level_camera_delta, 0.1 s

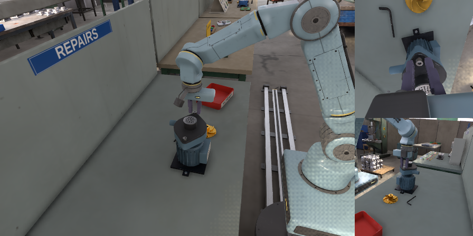R 28 461 651, -1 100 -1, 95 0 -30, 20. Camera 648, -3 61 79, 100 6 0

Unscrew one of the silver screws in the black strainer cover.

R503500504499554499500
